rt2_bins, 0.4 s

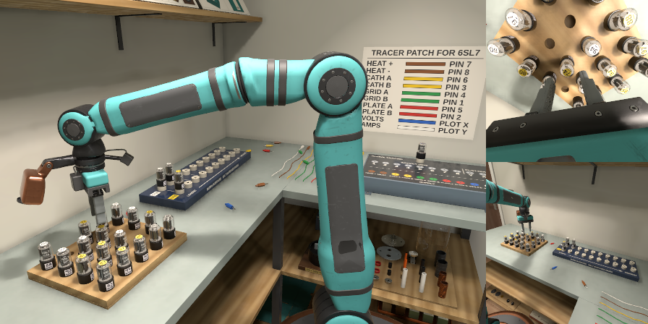R 669 13 117, 1 0 -100, -66 75 0, 42. Base. Camera 227 745 514, 11 -94 -33, -99 -11 -2

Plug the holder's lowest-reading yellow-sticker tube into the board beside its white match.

0 128 128 104 128 128 128 157 128 128 128
